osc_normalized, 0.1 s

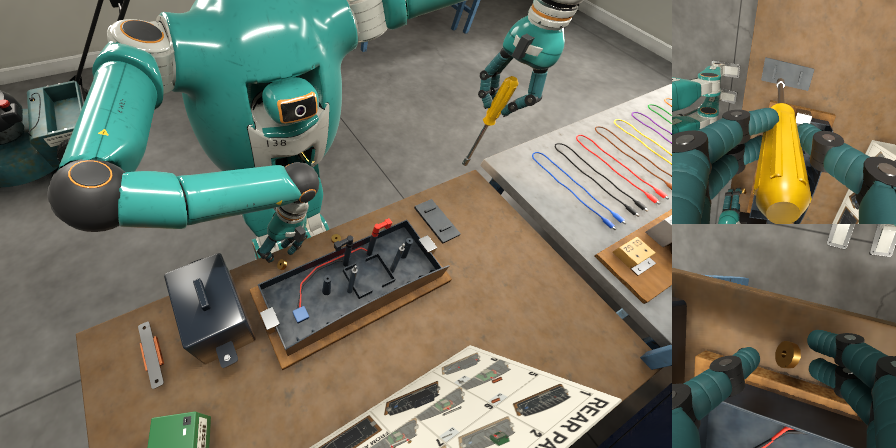R 329 -127 52, -4 -23 -97, -25 94 -21, 34, tips 0 -26 146, 12 25 147, -12 26 147. L 391 318 364, 0 0 -100, 99 16 0, 13, tips 0 16 145, 12 -12 145, -12 -16 146. Base. Camera 704 -227 742, -46 31 -83, 47 88 6

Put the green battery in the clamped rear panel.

[-0.007, -0.004, 0.015, 0.069, -0.026, -0.073, 0.44, 0.000, 0.000, 0.000, 0.000, 0.000, 0.000, 0.000, 0.000, 0.000, 0.000, 0.000, 0.000, 0.000, 0.000, 0.000, 1.00, 0.000, 0.000, 0.000, 0.000, 0.000, 0.000, 0.000, 0.000, 0.000, 0.000, 0.000, 0.000]
